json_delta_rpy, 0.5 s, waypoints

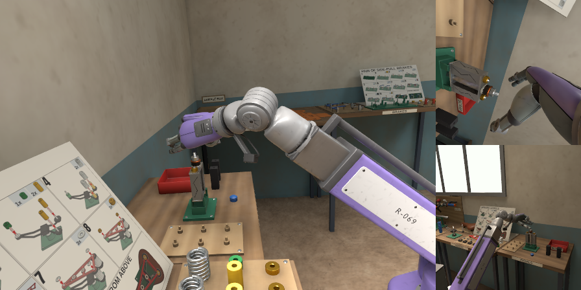R 552 -307 1005, -1 -91 -42, 100 -1 0, 93, tips 15 -9 123, 22 103 119, 6 99 123, -8 31 78, -18 32 70. Base. Camera 632 365 1181, -20 -94 -26, -97 23 -9

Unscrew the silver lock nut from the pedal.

{"arm": {"position": {"x": -1.9, "y": -4.7, "z": -2.6}, "rotation": {"roll": 12.5, "pitch": 0.0, "yaw": -3.2}, "grip": 0.88, "thumb": {"thumb_x": 0.0, "thumb_y": 7.7, "thumb_z": -0.5}, "index": {"index_x": 1.2, "index_y": -7.9, "index_z": 2.5}, "middle": {"middle_x": 0.4, "middle_y": -6.6, "middle_z": -0.3}, "ring": {"ring_x": 0.0, "ring_y": -0.1, "ring_z": -0.4}, "little": {"little_x": 0.3, "little_y": 0.2, "little_z": 0.0}}, "base": {"forward": -0.2, "left": 0.0, "turn_left": 0.0}}
